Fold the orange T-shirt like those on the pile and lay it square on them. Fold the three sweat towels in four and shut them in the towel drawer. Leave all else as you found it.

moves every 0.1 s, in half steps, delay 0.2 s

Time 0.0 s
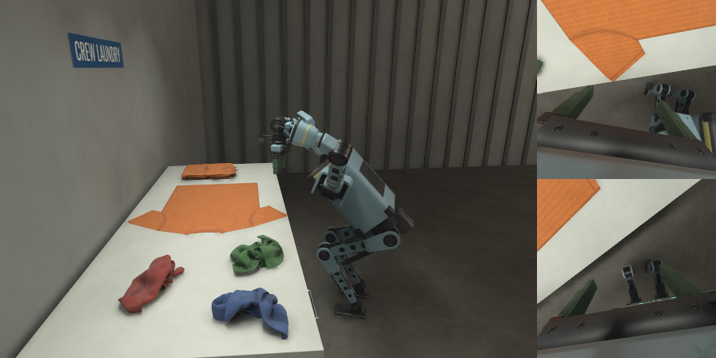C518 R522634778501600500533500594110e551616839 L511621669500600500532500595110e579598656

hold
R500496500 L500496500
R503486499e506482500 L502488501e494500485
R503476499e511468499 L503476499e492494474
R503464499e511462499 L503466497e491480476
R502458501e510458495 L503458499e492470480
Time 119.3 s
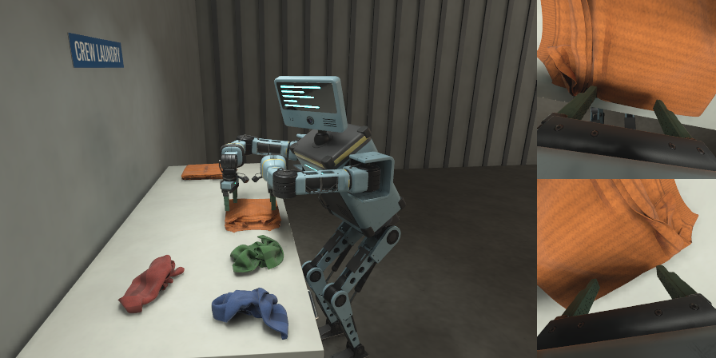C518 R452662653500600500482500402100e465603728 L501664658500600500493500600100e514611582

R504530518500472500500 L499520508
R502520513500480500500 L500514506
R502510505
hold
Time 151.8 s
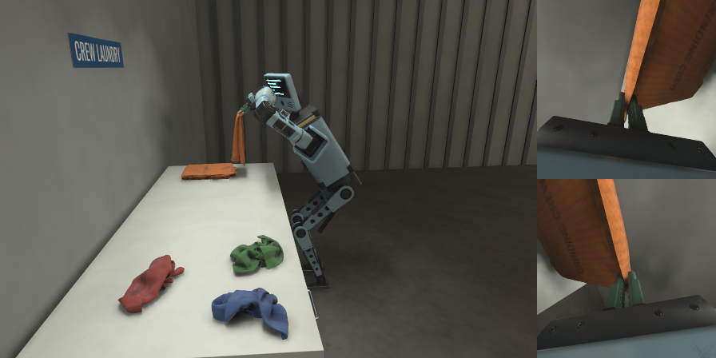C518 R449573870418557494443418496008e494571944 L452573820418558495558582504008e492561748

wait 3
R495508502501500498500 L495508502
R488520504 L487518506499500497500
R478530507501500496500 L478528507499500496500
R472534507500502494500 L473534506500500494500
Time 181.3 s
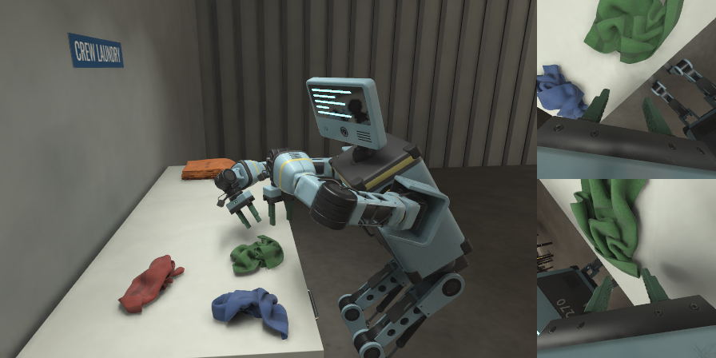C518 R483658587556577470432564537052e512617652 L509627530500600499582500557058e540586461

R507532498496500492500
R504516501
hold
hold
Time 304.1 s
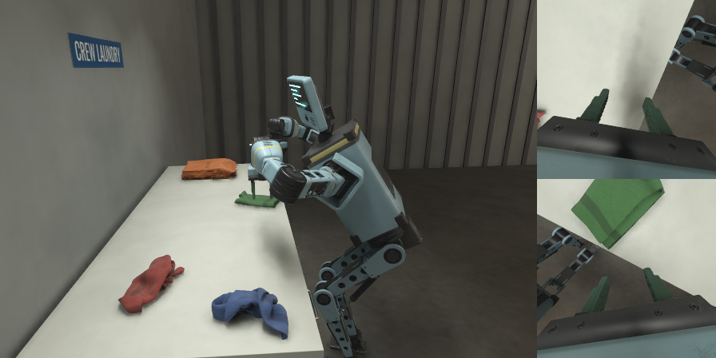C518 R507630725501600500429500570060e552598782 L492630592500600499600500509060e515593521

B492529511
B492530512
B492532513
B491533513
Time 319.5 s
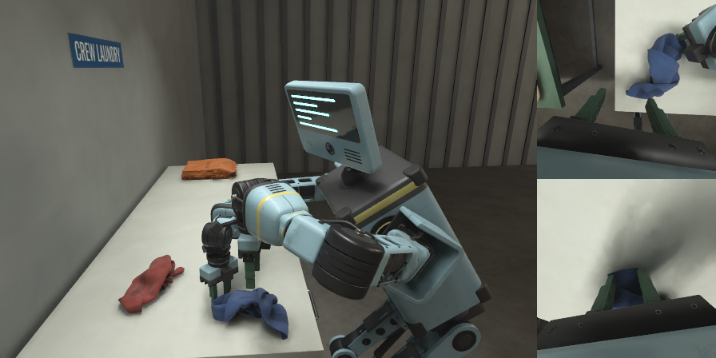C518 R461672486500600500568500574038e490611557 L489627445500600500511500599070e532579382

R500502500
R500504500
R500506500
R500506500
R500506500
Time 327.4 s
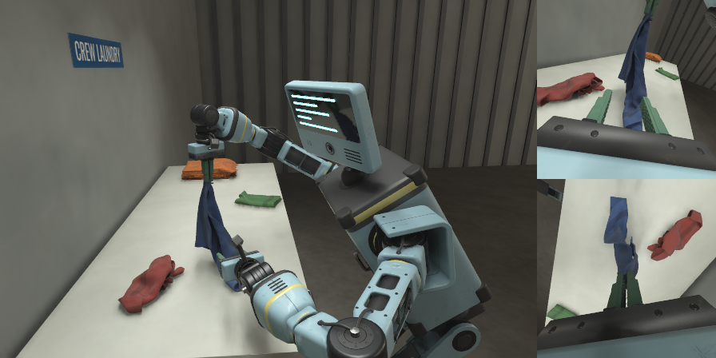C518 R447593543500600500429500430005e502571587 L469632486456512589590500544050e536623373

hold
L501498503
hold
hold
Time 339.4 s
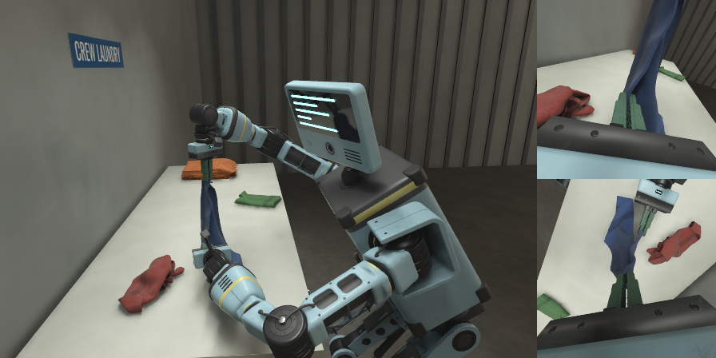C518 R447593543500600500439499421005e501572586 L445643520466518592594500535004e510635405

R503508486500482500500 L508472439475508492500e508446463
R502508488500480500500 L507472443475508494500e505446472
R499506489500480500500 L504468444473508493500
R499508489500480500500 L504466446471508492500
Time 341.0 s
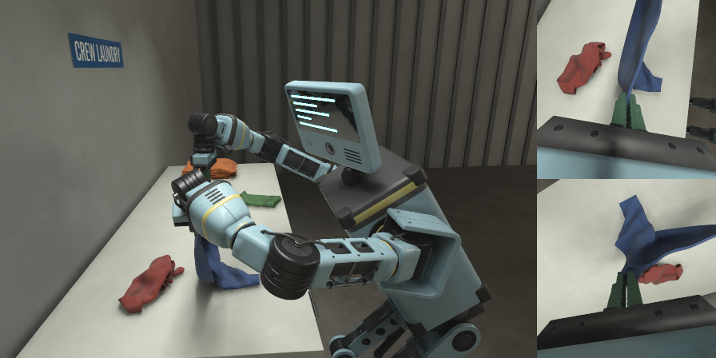C518 R448599533500600500491500400005e498575582 L450611480494585552599501511004e509589405

R500504494500488500500 L501466490478506497500
R501502496500492500500 L502478494485504499500
L501490496492502499500
hold
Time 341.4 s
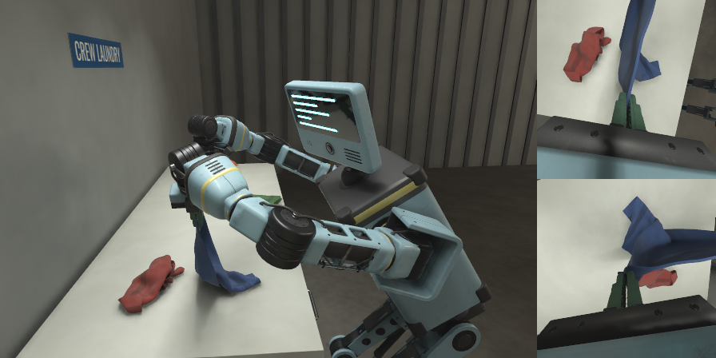C518 R448600531500600500501500400005e498576581 L451603477498593536600500507004e508581413

hold
hold
hold
hold
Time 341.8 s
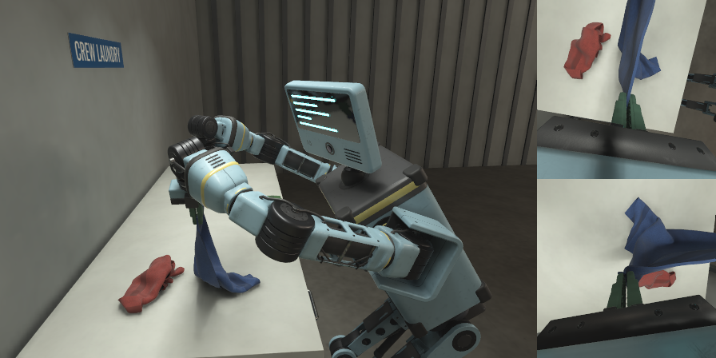C518 R448601531500600500502500400005e498576581 L451602477498594534600500506004e508580414

hold
hold
hold
hold
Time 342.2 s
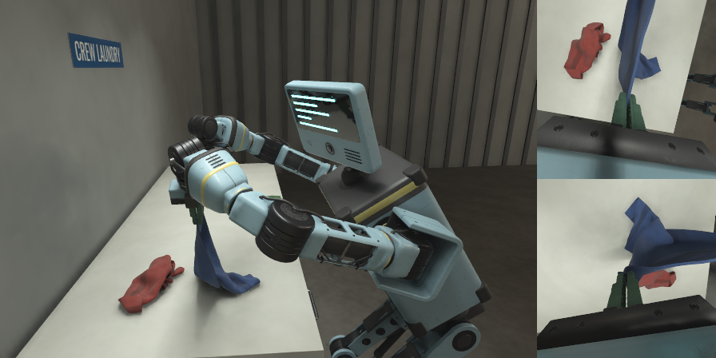C518 R448601531500600500502500400005e498576581 L451602477498594534600500506004e508580414

hold
hold
hold
hold
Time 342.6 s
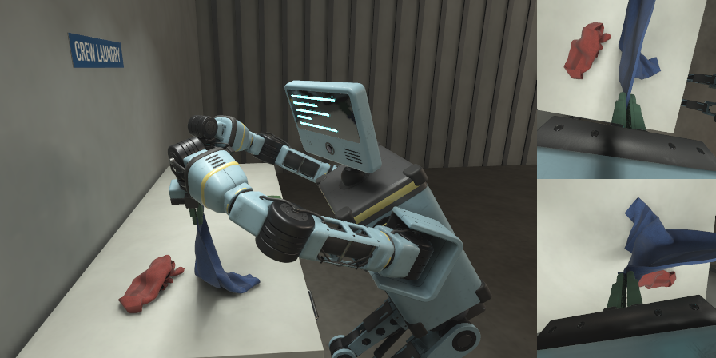C518 R448600531500600500502500400005e498576581 L451602477498594534600500506004e508580414

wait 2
B498498500
B496495500
L501498503 B493492500
B491489500
B488487500
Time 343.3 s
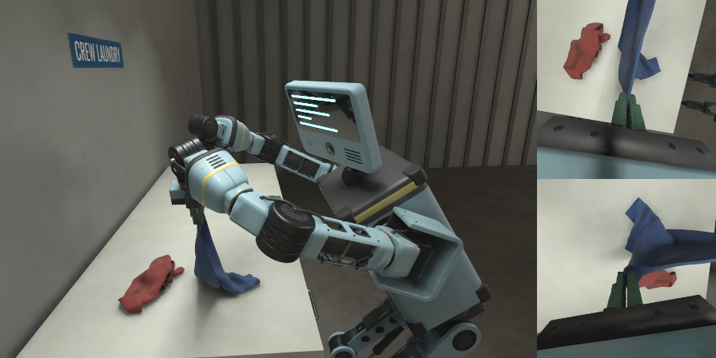C518 R449601532500600500502500400005e499576583 L452603478498594534600500506004e509580416

B485484500
B483481500
B481478500
B479476500
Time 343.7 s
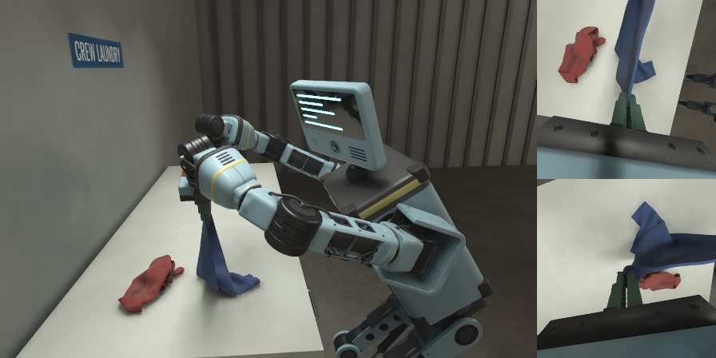C518 R454601539500600500502500400005e505576591 L457603485498594534600500506004e515580423

B477474500
B475472500
B473469500
B472467500
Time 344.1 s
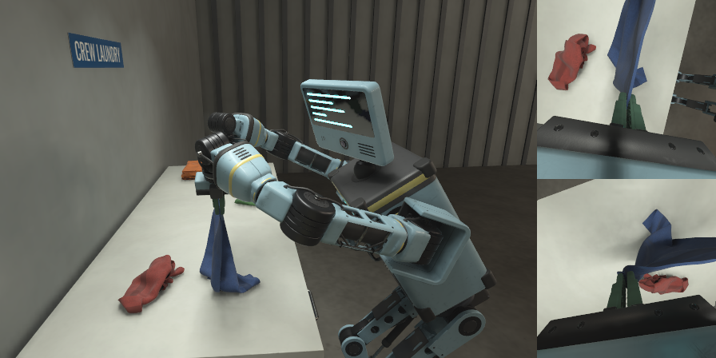C518 R463601551500600500502500400005e515576603 L466602497498594534600500506004e525580436

B470466500
B469465500
B468464501
B467463501
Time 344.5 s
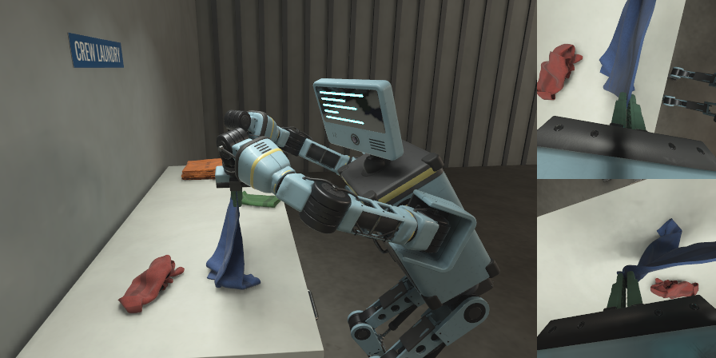C518 R475601566500600500502500400005e527576619 L478602512498594534600500506004e537580451

B466462500
B466461500
B466461500
B466461500
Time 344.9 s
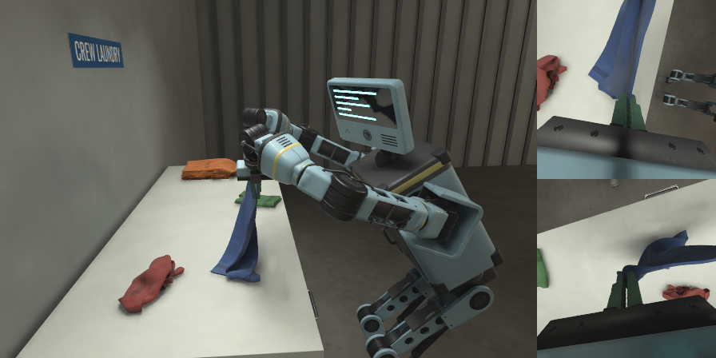C518 R489601584500600500502500400005e541576636 L492602529498594534600500506004e551580469

B466462500
B467463500
B467463500
B468463500
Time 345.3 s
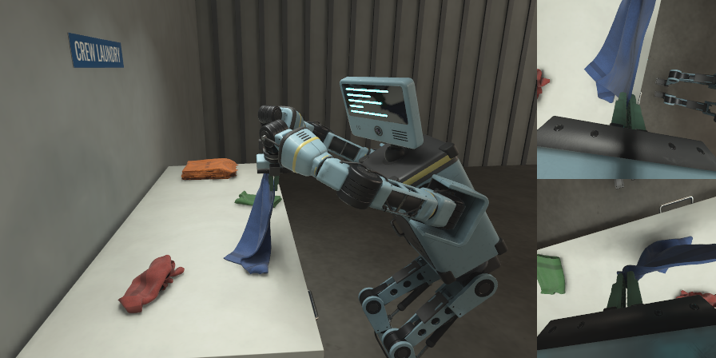C518 R503601602500600500502500400005e555576654 L506602548498594534600500506004e565580487

B469465500
B470466500
B472468500
B474470500
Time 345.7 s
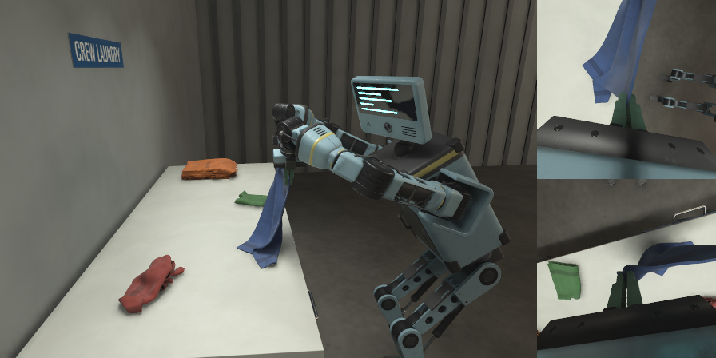C518 R516600619500600500502500400005e568576671 L520602565498594534600500506004e578580504

B475472500
B477474500
B479476500
B481478500
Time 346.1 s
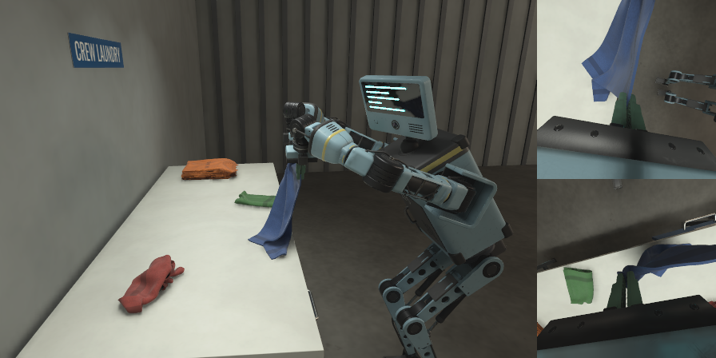C518 R527601633500600500502500400005e578576684 L530602578498594534600500506004e588580517

B483481501
B486484500
R499500497 B488487500
B491490500
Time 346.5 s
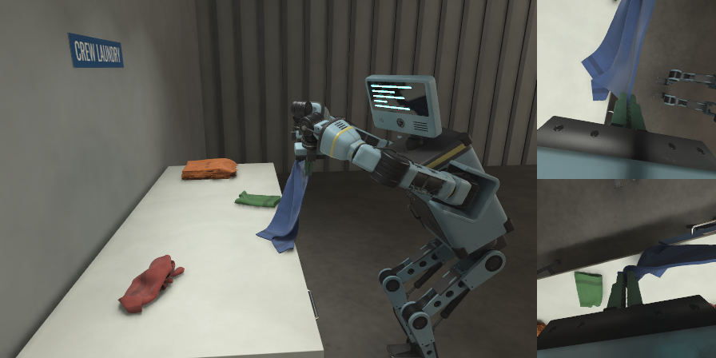C518 R535600642500600500502500400005e585576693 L538602588498594534600500506004e595580526

B493492500
B496495500
hold
hold
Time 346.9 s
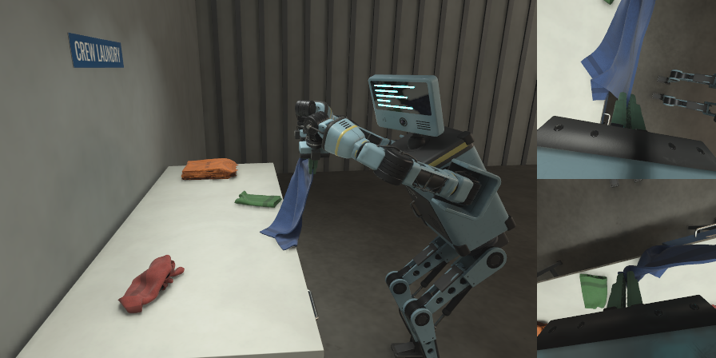C518 R538600646500600500502500400005e588576697 L541602592498594534600500506004e598580530

hold
hold
hold
hold
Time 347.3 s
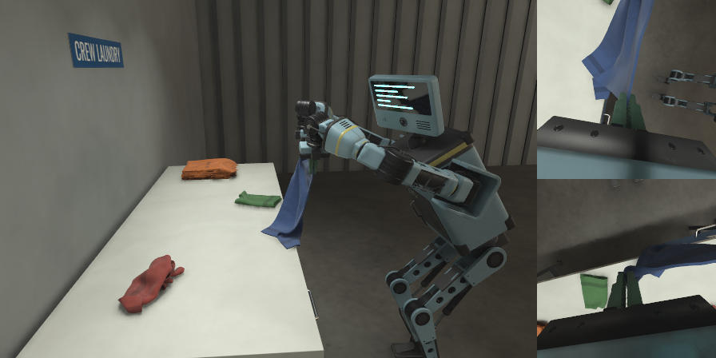C518 R538601646500600500502500400005e588576697 L541602592498594534600500506004e598580529

hold
hold
hold
hold
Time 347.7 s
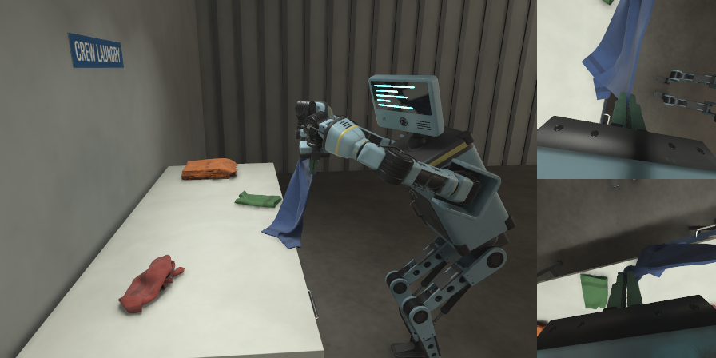C518 R538601646500600500502500400005e588576697 L541602592498594534600500506004e598580530

hold
hold
hold
hold
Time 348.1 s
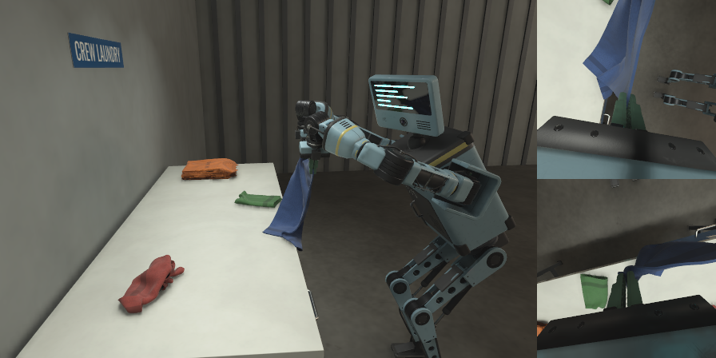C518 R538601646500600500502500400005e588576697 L541602592498594534600500506004e598580530

hold
hold
hold
hold
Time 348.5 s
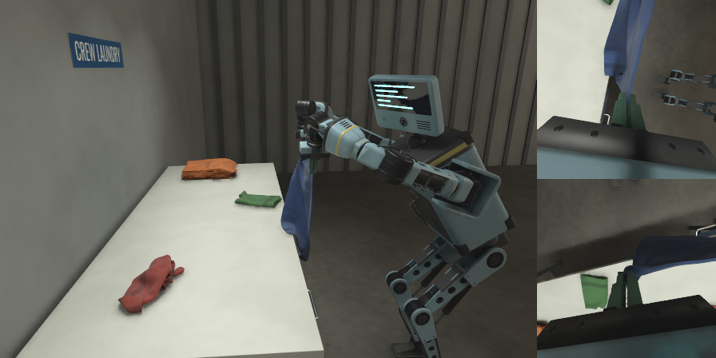C518 R538601647500600500502500400005e588576697 L541602592498594534600500506004e598580530

hold
hold
hold
hold
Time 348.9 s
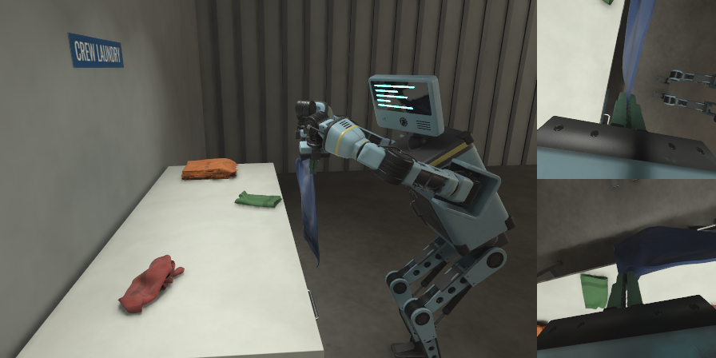C518 R538601647500600500502500400005e588576697 L541602592498594534600500506004e598580530

hold
hold
hold
hold
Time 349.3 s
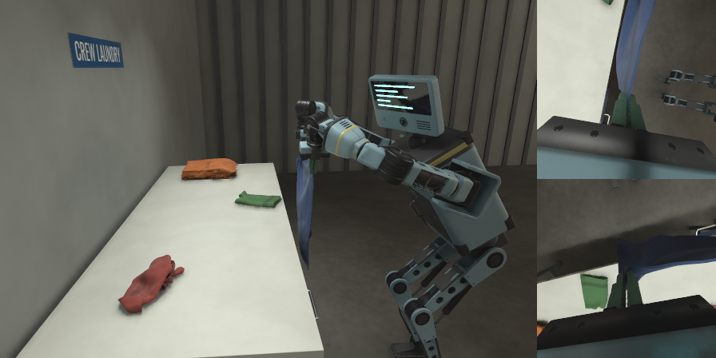C518 R538601646500600500502500400005e588576697 L541602592498594534600500506004e598580530

hold
hold
hold
hold
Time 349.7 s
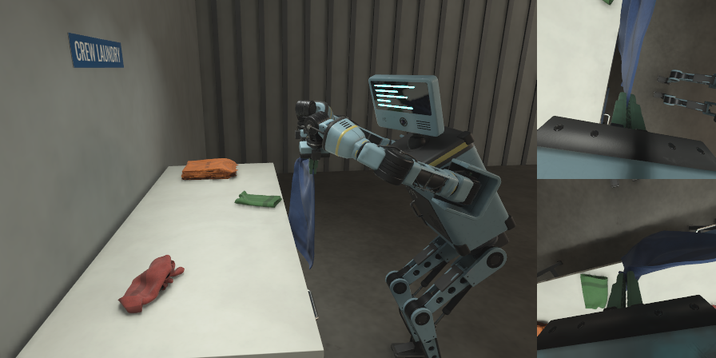C518 R538601646500600500502500400005e588576697 L541602592498594534600500506004e598580530

hold
hold
hold
hold
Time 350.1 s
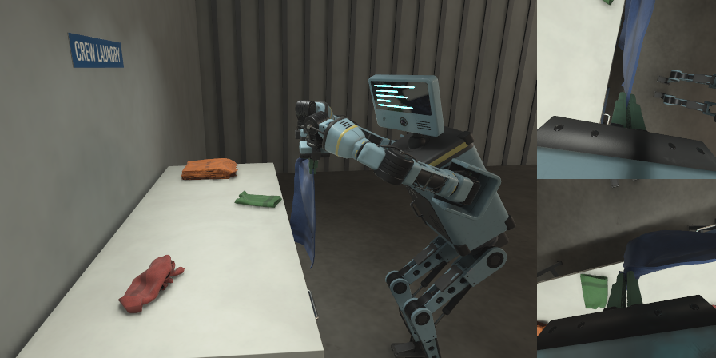C518 R538601646500600500502500400005e588576697 L541602592498594534600500506004e598580530

hold
hold
hold
R504486499500500506500 L504486499500500506500
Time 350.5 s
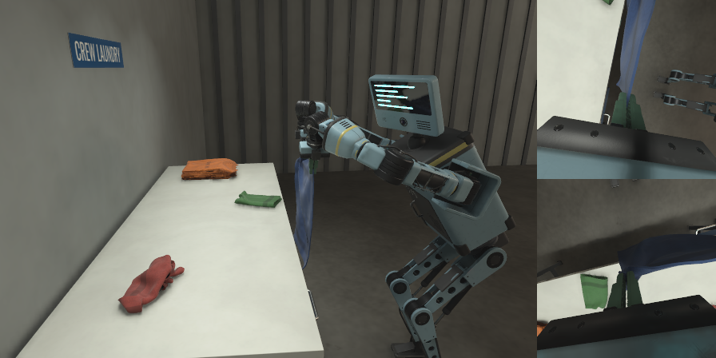C518 R538601646500600500502500400005e588576697 L541602592498594534600500506004e598580530

R509472499500500513500 L508472501500500513500
R515458499497500520500 L515458501499500521500
R517450499498498525500 L517450499498500525500
R517444499498498525500 L519442500497500527500
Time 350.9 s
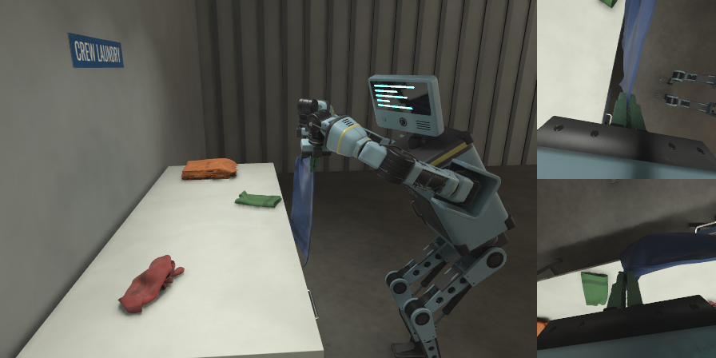C518 R539596646493600500502500400005e590573700 L543598592492594534600507506004e601578527

R517444499498500525500 L517444499498500525500e528468480
R517444499497500527500 L517444499500500525500
R519444500497500527500e526468522 L517444499499500527500
R517444499500500525500 L517444499497502527500
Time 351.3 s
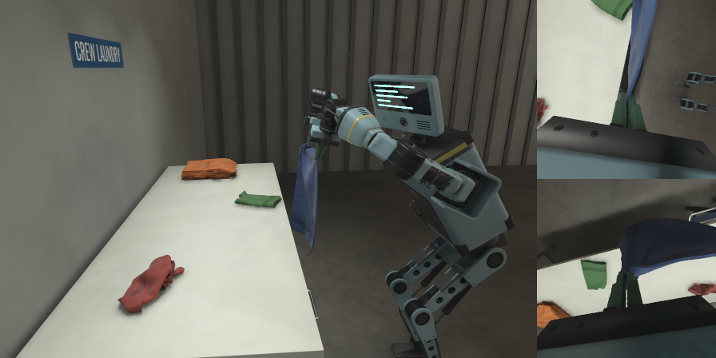C518 R543584646474596498503499400005e595567705 L546586592473591532596526506004e606571522

R518442498500500525500 L519442500498502525500e517486489
R518444498497498527500 L519442500500500525500e510494491
R517446499497498527500 L517446499500500525500e507498492
R515454501499500521500 L513456500499500521500e503498497
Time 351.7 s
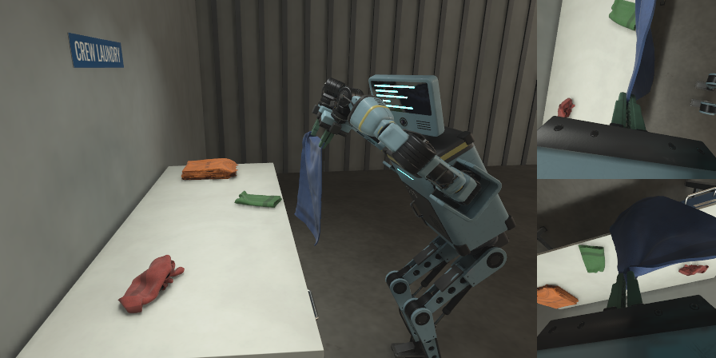C518 R547572646455589498503499400005e600561708 L551573592456584532589545505004e610568519

R511470499500500513500 L509470499499500515500e500498500
R503486499500500506500 L504486499
L500496500499500502500
R500500500
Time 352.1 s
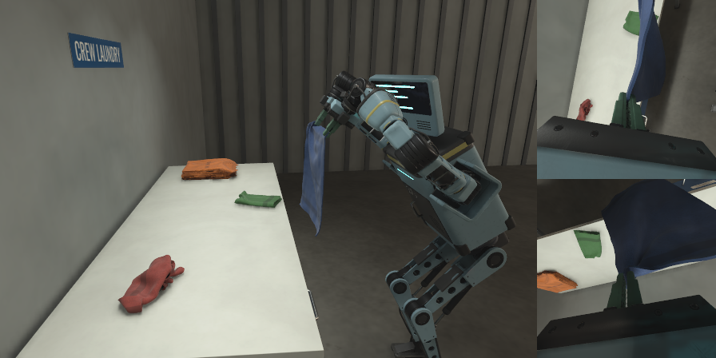C518 R550563646443582497503498400005e603558710 L553565592444577531582557505004e611568519

hold
hold
hold
hold
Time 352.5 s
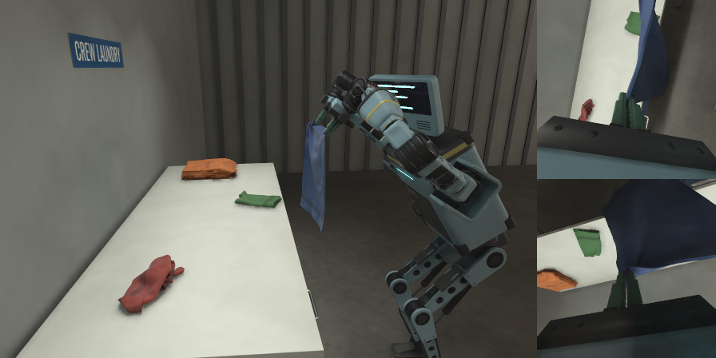C518 R550563646443582497503498400005e603558710 L553565592444577531582557505004e611568519

hold
hold
hold
hold
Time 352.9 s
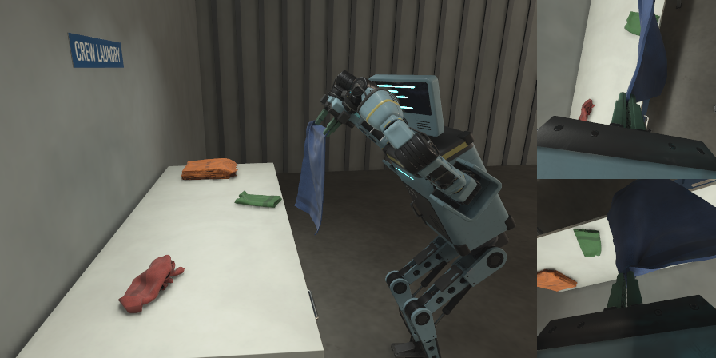C518 R550563646443582497503498400005e603558710 L553565592444577531582557505004e611568519

hold
hold
hold
hold
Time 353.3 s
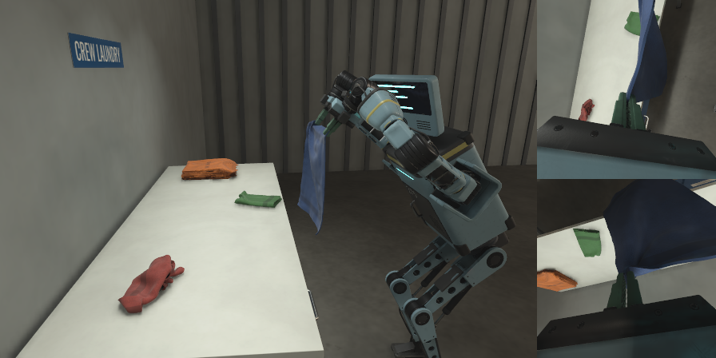C518 R550563646443582497503498400005e603558710 L553565592444577531582557505004e611568519

hold
hold
hold
hold
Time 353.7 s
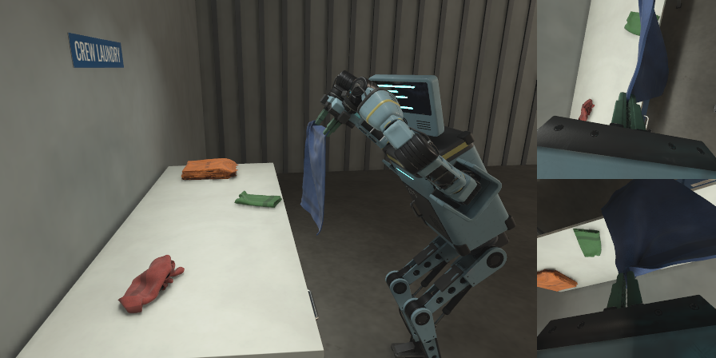C518 R550563646443582497503498400005e603558710 L553565592444577531582557505004e611568519

hold
hold
hold
hold
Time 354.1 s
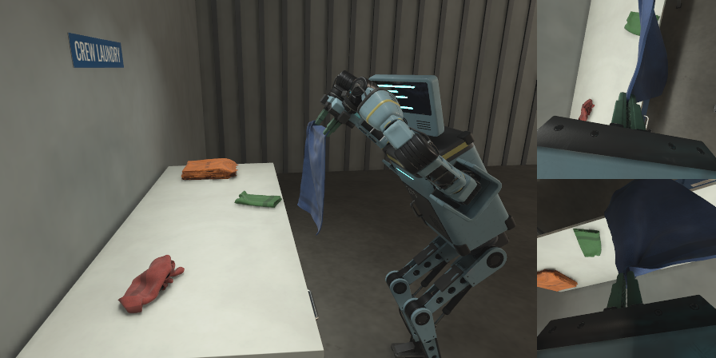C518 R550563646443582497503498400005e603558710 L553565592444577531582557505004e611568519

hold
hold
hold
hold
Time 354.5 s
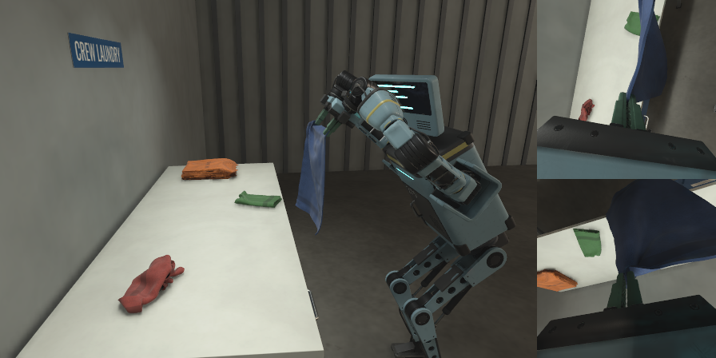C518 R550563646443582497503498400005e603558710 L553565592444577531582557505004e611568519

hold
hold
hold
hold
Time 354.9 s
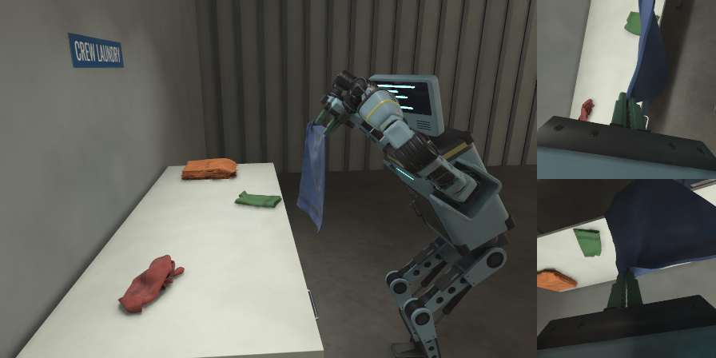C518 R550563646443582497503498400005e603558710 L553565592444577531582557505004e611568519

hold
hold
hold
hold
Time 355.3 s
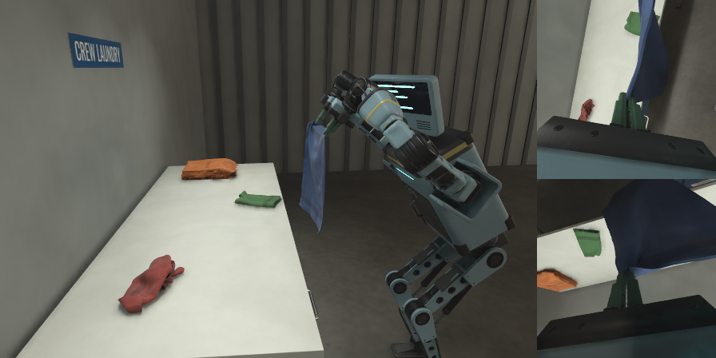C518 R550563646443582497503498400005e603558710 L553565592444577531582557505004e611568519

hold
hold
hold
hold
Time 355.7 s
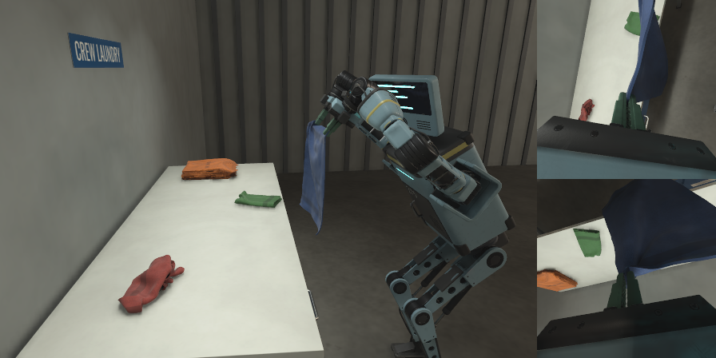C518 R550563646443582497503498400005e603558710 L553565592444577531582557505004e611568519

hold
R500518500499500497500 L500518500501500498500
R500538500500500494500 L500538500499500496500
R497558501501500490500 L496558499501500492500
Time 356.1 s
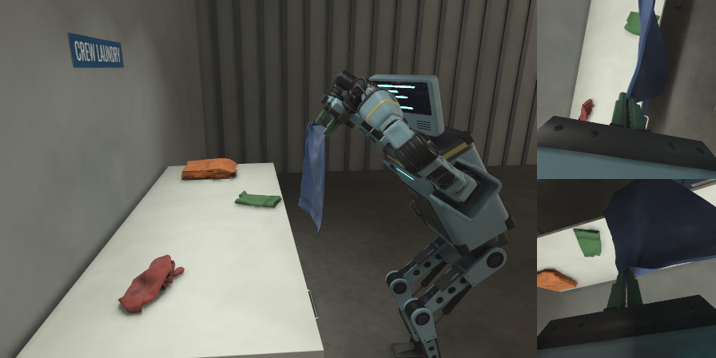C518 R550563646443582497503498400005e603559710 L553565592444577531582557505004e611568518

R496572501500500487500 L496572499501500490500
R494578500501500485500e483530511 L494578500501500490500
R492576499501500484500e485528507 L491576501499500489500
R490574499501500485500e481532506 L490574499500500487500
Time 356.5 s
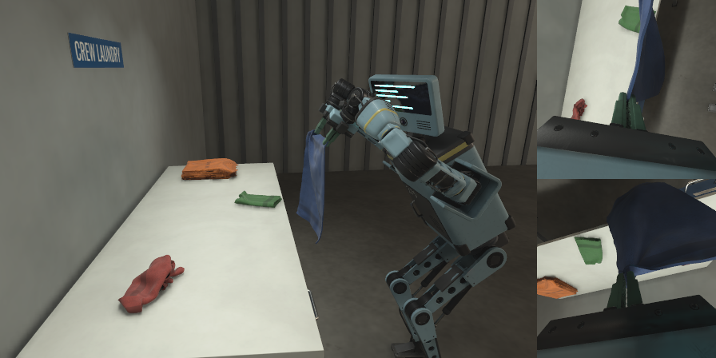C518 R549577646450586497503498400005e599565713 L553579592449580531585552505004e608576515

R487574500501500485500e482532504 L488574498502500488500
R487574500501500485500 L487576500502500488500
R485576499501500484500 L485576499501500485500e491532495
R479572499501498484500 L480574497501500484500
